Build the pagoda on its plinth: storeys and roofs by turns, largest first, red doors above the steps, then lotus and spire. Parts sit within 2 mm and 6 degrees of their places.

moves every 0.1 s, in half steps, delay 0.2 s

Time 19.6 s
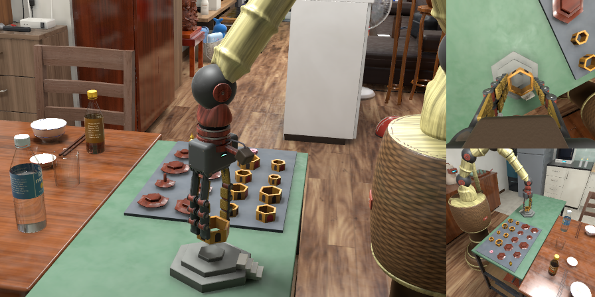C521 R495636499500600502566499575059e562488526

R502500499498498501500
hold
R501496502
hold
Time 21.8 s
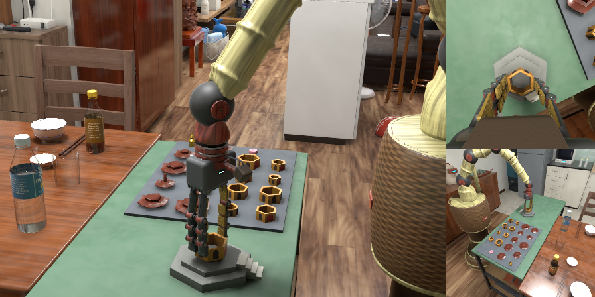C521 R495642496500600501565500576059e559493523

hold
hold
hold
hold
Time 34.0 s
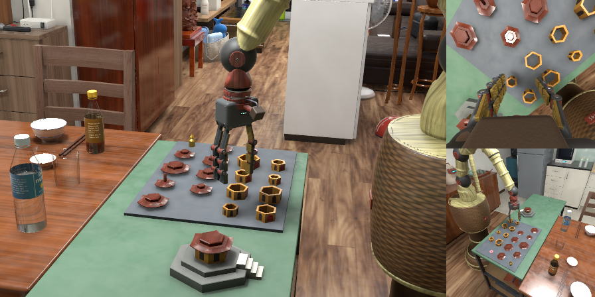C521 R508634562499600499582501557072e569479559

R523500608502514499500
R523500608503512501500
R521502609503512501500
R521502609502514499500
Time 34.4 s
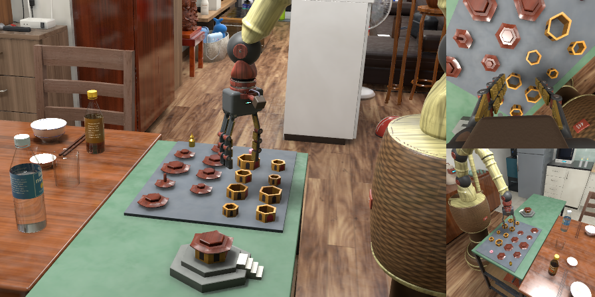C521 R513635587500600499588501548072e571479571

R520504607502514499500
R520508605502512499500
R518512597502508499500
R517516584
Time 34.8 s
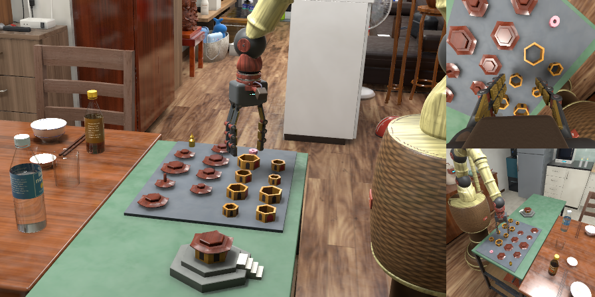C521 R517636607500600499591501540072e573481584

R511518556
R506514530
R502506510
hold
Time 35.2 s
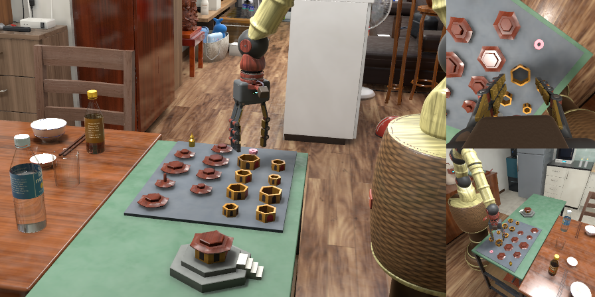C521 R520640626500600499593500537072e573485594

R501498497
hold
hold
hold
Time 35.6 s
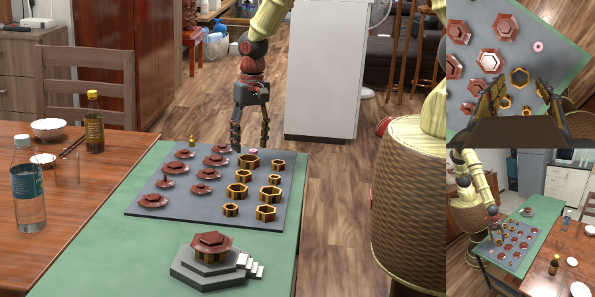C521 R520641627500600500593500537072e572486595

R501496497
R500496496
hold
hold
R502498499
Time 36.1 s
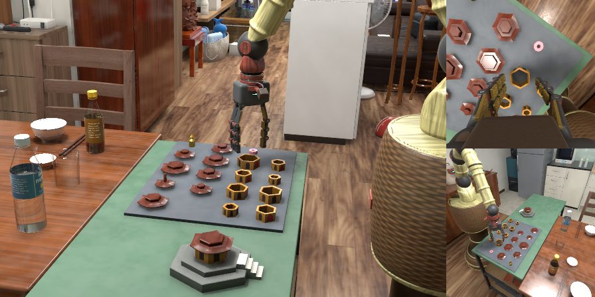C521 R520641626500600500593500537072e572486594

hold
R501502497
R501512497
R500524496
R501534497501500502500
R501532497501500502476
